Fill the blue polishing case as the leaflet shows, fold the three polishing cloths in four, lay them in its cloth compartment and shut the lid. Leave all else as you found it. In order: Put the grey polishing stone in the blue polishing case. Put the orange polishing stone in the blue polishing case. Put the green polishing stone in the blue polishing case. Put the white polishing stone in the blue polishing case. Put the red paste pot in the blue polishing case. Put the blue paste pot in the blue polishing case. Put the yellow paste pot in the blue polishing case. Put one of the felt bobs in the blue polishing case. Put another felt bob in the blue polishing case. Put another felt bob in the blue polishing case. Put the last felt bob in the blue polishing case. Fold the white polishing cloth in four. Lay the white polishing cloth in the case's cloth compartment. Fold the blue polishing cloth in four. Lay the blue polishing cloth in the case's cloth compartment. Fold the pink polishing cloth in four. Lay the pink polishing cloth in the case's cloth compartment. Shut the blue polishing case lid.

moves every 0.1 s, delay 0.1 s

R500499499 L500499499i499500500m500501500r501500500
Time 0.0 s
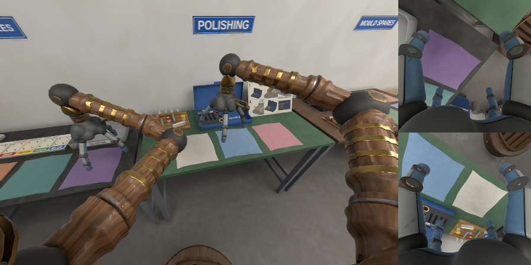C541 R530607386500600500400500504196t500390679i609500679m500609679r391500679e618552332 L382624360500600500600500496195t500610679i610500679m500390679r390500679e475596344

R505499495t500506500i494500500m500494500r506500500 Lt500494500i494500500m500506500r506500500
R513499488500501500500t500512500i489500500m500489500r511500500 L500498500t500488500i489500500m500512500r512500500e504492501
R523499481500502500500t500511500i489500500m500489500r511500500 L500496501t500489500i489500500m500511500r511500500e506485502
R531499475500503500500t500508500i489500500m500489500r511500500 L501495501t500492500i489500500m500511500r511500500e504484502
R534499473500503500500t500505500i489500500m500489500r511500500 L501495502t500494500i489500500m500511500r511500500e505486501
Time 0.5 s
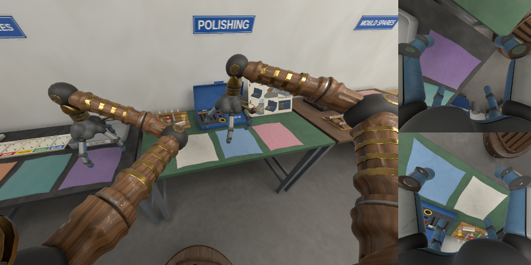C541 R540606378500600500400500507173t500404679i596500679m500596679r404500679e628552325 L382623360500600500600500496173t500597679i596500679m500404679r404500679e477591345

R534499473500503500500t500505500i489500500m500489500r511500500 L500495502t500495500i489500500m500511500r511500500e505486501
R534499472499503500500t500506500i489500500m500489500r511500500 L499495502t500494500i489500500m500511500r511500500e504487501
R534500472499504500500t500507500i489500500m500489500r511500500 L499495503t500493500i489500500m500511500r511500500e504487501
R534499473499504500500t500508500i489500500m500489500r511500500 L500496503t500492500i489500500m500511500r511500500e503485501
R534499472499503500500t500508500i489500500m500489500r511500500 L500496502t500491500i489500500m500511500r511500500e505487500
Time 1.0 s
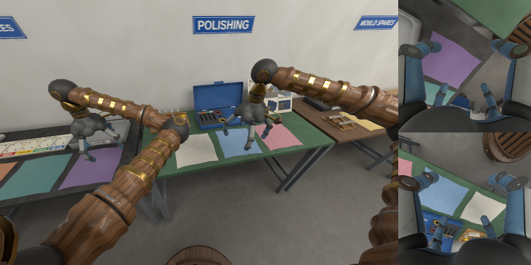C541 R559606364499600501401499514145t500414679i579500679m500579679r421500679e646554308 L382621362500600500600500496144t500586679i578500679m500422679r422500679e479582346

R534499472499503499500t500509500i489500500m500489500r511500500e526488464 L500495502t500491500i488500500m500512500r512500500e504487500
R534499472499503499500t500509500i488500500m500488500r512500500e524480461 L499495502t500491500i488500500m500512500r512500500e504486501
R533498472499503500500t500509500i488500500m500488500r512500500e523490461 L499496502t500491500i488500500m500512500r512500500e504486501
R533499473499503500500t500509500i488500500m500488500r512500500e521501462 L499496502t500491500i488500500m500512500r512500500e502486499
R534500473499503500500t500511500i488500500m500488500r512500500e520506462 L499495503t500489500i488500500m500512500r512500500e504486501
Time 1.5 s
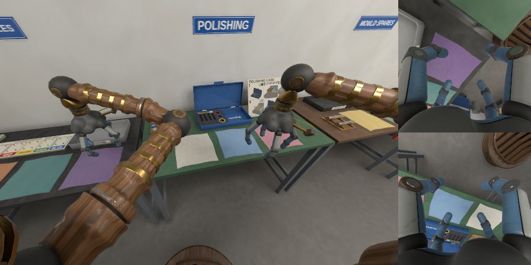C541 R578606349500600501402499519113t500428679i561500679m500561679r439500679e661550286 L382619364500600500600500496112t500571679i561500679m500440679r440500679e480574346

R534499473499504500500t500512500i487500500m500487500r513500500e518506461 L499495503t500488500i487500500m500513500r512500500e503486500
R534498472499504499500t500512500i487500500m500487500r513500500e517505459 L499496502t500488500i487500500m500513500r513500500e502486499
R533499472499503499500t500513500i487500500m500487500r513500500e514507460 L499496502t500487500i487500500m500513500r513500500e502487500
R533499473500503500500t500513499i487500499m500487499r513500499e512508458 L499496502t500487500i487500500m500513500r513500500e501487498
R533499473500503500500t500513499i494500499m500494499r506500499e510507457 L499496502t500487500i494500500m500506500r506500500e502486498
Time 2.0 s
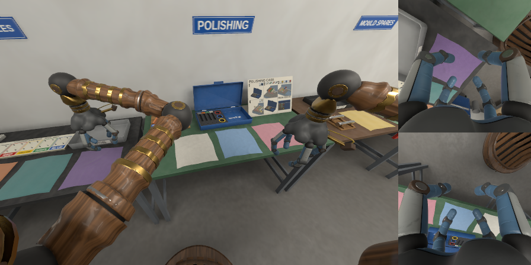C541 R597606334499600501403499526074t500449679i541500679m500541679r459500679e670554260 L382616366500600500600500496072t500551679i541500679m500459679r459500679e481565346

R533499472499503499500t500513500i494500500m500494500r506500500e508506457 L499496502t500487499i494500499m500506499r506500499e501490500
R533499472499503499500t500512500i496500500m500496500r504500500e506507458 L499495503t500494499i497500499m500503499r502500499e500495499
R533499473499503499500t500502499i494500498m500494498r506500498e504508457 L499496502t500493497i485500495m500515495r515500495e501494500
R533499473499504499500t500511495i480500492m500480492r520500492e502508457 L499496502t500498500i498500500m500502500r502500500e502489499
R533499472500504499500t500502499i498500499m500498499r502500499e500509457 L499495502t500497501e502488498
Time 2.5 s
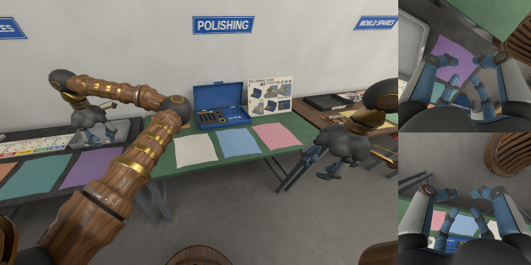C541 R617606319500600500405500532047t500463677i530500676m500530676r470500676e673558234 L382614368500600500600500496047t500537677i529500677m500471677r470500677e481560346

R533499472500503500500t500510497i489500496m500489496r511500496e498509458 L499495502e500487498
R532499474499503500500t500496503i510500504m500510504r490500504 L499496502t500498499i496500499m500503499r504500499e500491499
R529499476499503499500t500499501i501500501m500501501r499500501 L499497502t500488495i482500492m500518492r519500492e501495499
R523499481500502499500t500496503i509500504m500509504r491500504 L499498502t500499501i502500501m500498501r499500501e499499500
R516499486500502499500 L499498501t500502502
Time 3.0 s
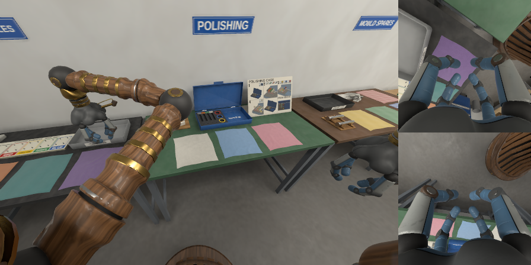C541 R633606306499600501407499537045t500466678i530500677m500530677r470500677e670563212 L382612370500600500600500496034t500530676i524500675m500476675r476500675e481555346

R509499491 L499498500i511500504m500489504r489500504
R503499496 L499499500
hold
hold
hold
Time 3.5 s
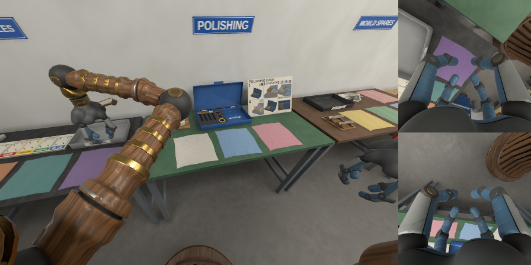C541 R636606304500600500407500538050t500465679i534500679m500534679r466500679e670564209 L382612370500600500600500496050t500535679i535500679m500465679r466500679e481555345

hold
R499498498
R498498498 L498499498
R498498498
hold
hold
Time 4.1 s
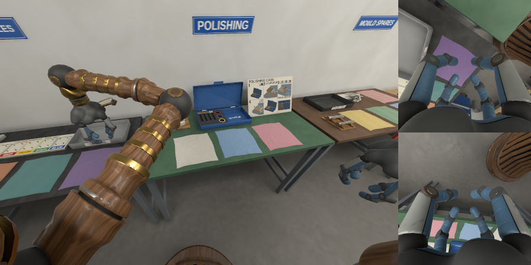C541 R636606304500600500407500538050t500465679i534500679m500534679r466500679e670563209 L382611370500600500600500496050t500535679i535500679m500465679r466500679e481555346

hold
L498499500501501500500
L496497505502503501500
L492494514505507503500
L488489525508513504500
L485483534510518506500e495499502
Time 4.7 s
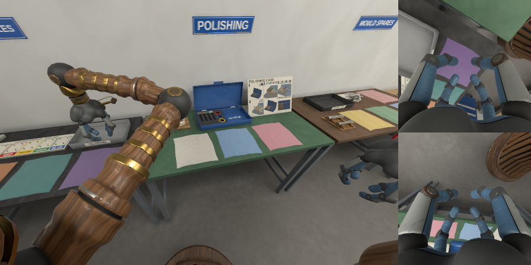C541 R636606304500600500407500538050t500465679i534500679m500534679r466500679e670564209 L379609377497600507599504485050t500535679i535500679m500465679r466500679e480554346

Re501504504 L483478542512521509500e495500502
L483473549514524512500e494499502
L484466552515526514500e493497502
L485461553515527515500e493497502
L487459553515526516500
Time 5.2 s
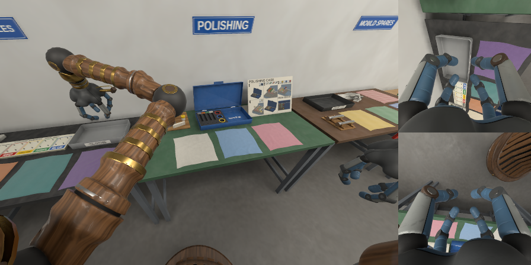C541 R636606304500600500407500538050t500465679i534500679m500534679r466500679e670565209 L369590408484591538574536444050t500535679i535500679m500465679r466500679e475552347

R498499499 L490458551515525517500
L493459546514523517500
L496461539512520516500
L498466532510516515500
L498472524509512512500
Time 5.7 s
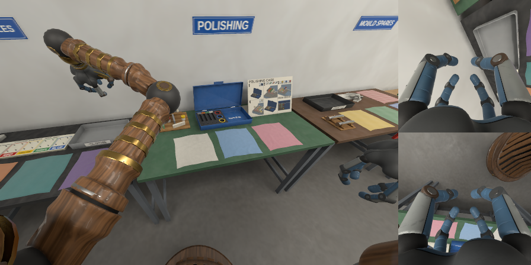C541 R636606304500600500407500538050t500465679i534500679m500534679r466500679e670565209 L367569432478576562535565433050t500535679i535500679m500465679r466500679e471551348

L499481516507509508500
L499490507504505504500
L499496501
hold
hold
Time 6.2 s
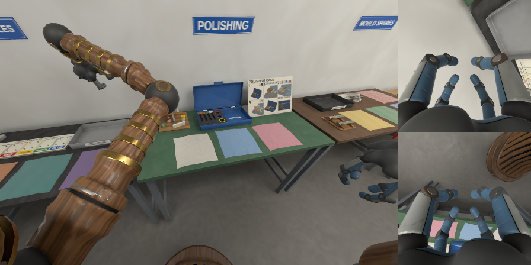C541 R636606304500600500407500538050t500465679i534500679m500534679r466500679e670565209 L367565435478571567527570434050t500535679i535500679m500465679r466500679e470551348

L499500499
hold
L498500499
L497498498500499501500
L495497497
L494496497500498501500
L492494497500497502500
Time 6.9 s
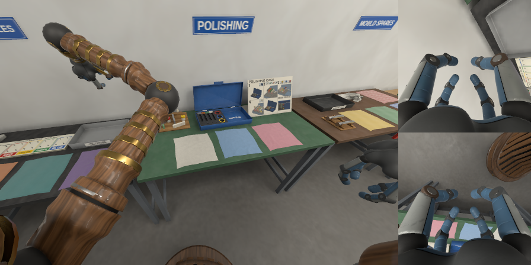C541 R636606304500600500407500538050t500465679i534500679m500534679r466500679e670565209 L365564435476571566528570434050t500535679i535500679m500465679r466500679e470551348

L491493496500497503500e497507502
L490492495500497503500e497510502
L489490495500496504500e497509502
L488489495500495504500e497510502
L488488494500495504500e494510503
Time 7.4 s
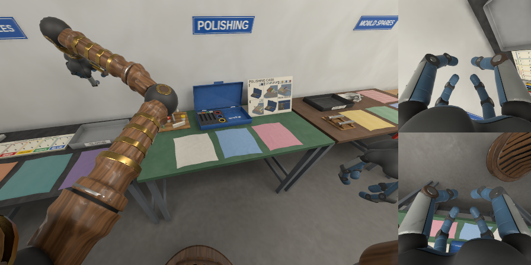C541 R636606304500600500407500538050t500465679i534500679m500534679r466500679e670565209 L360559433467570564528572436050t500535679i535500679m500465679r466500679e469554349

L488486494500495505500e494512503
L487484494500494506500e494513503
L487484493500494506500e493514503
L488483493500494507500e495514502
L489482493501493507500e495515502
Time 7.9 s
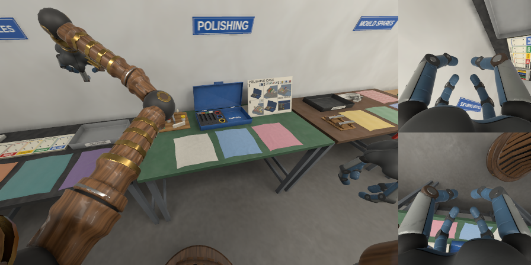C541 R636606304500600500407500538050t500465679i534500679m500534679r466500679e670565209 L353550430452565559526574438050t500535679i535500679m500465679r466500679e465561351

L490480494501492508500e494518502
L492480494501493508500e493518502
L494480495501493509500e491518503
L495479496501493510500e490521502
L497479497501493510500e491521501
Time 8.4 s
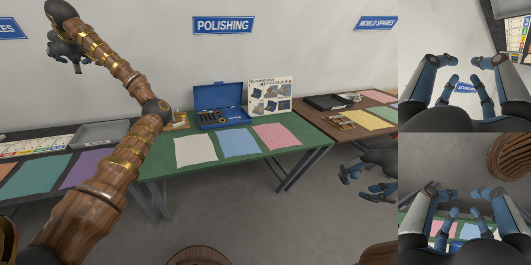C541 R636606304500600500407500538050t500465679i534500679m500534679r466500679e670565209 L349538427435555552522579443050t500535679i535500679m500465679r466500679e461570352

L500480497502493510500e490522501
L503480498502493511500e491524500
L506481501502493512500e490523500
L509482502502494512500e489524499
L512485503502495512500e489526498
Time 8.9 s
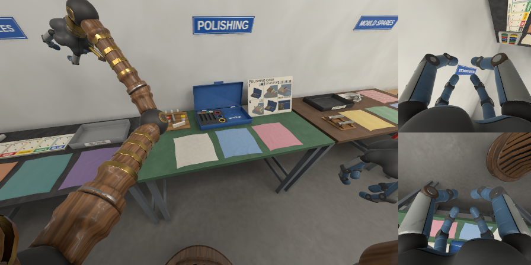C541 R636606304500600500407500538050t500465679i534500679m500534679r466500679e670565209 L353526427417537543511585448050t500535679i535500679m500465679r466500679e455582352

L516486505503495512500e488525498
L518488508503496513500e487526497
L520490510503497513500e488525496
L522492510503499512500e486523496
L523494512503501511500e482522496
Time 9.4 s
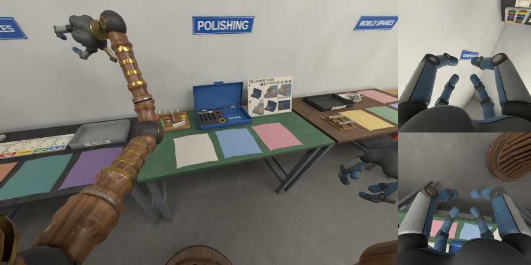C541 R636606304500600500407500538050t500465679i534500679m500534679r466500679e670565209 L363520432409516539495588452050t500535679i535500679m500465679r466500679e448595350

L521495513502502510500e480517497
L520496515502504508500e478513497
L519496516501506507500e475510497
L517499516499508506500e473508497
L515502517498509505500e470506497
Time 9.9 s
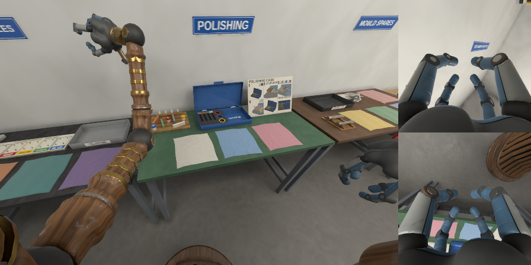C541 R636606304500600500407500538050t500465679i534500679m500534679r466500679e670565209 L376518441411501546478587455050t500535679i535500679m500465679r466500679e436602349

L514505518497510504500e468504496
L513509518495510503500e467502495
L512513518493511502500e466499495
L511516518492511502500e464497494
L509517516491511501500e463493494
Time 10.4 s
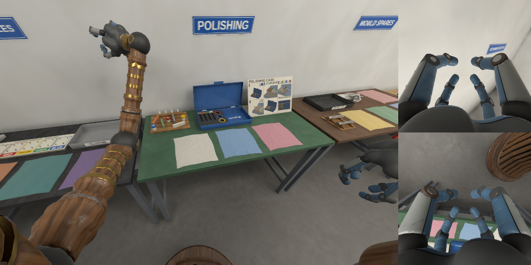C541 R636606304500600500407500538050t500465679i534500679m500534679r466500679e670565209 L385524453421501561464580452050t500535679i535500679m500465679r466500679e417602346

L506518513489512499500e465490494
L505516509489512498500e466488493
L505514506489512498500e468486493
L506513504489512499500e470485493
L507514502488512499500e470483492
